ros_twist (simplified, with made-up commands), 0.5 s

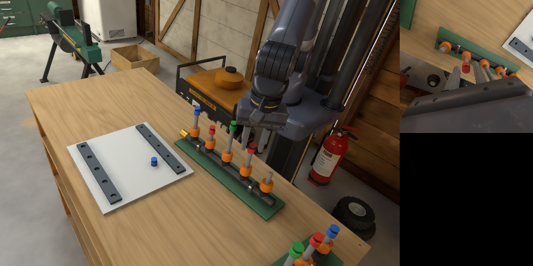R 457 206 150, -1 -1 -100, 73 -69 0, 32. Base. Camera 920 519 577, -53 -59 -60, -79 61 10

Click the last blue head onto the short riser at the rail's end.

twist: {linear: {x: 0.077, y: -0.088, z: 0.103}, angular: {x: 0.01, y: 0.01, z: 0.71}}
gripper: {position: 0.035}
cmd_vel: {linear: {x: 0.000, y: 0.000}, angular: {z: 0.000}}
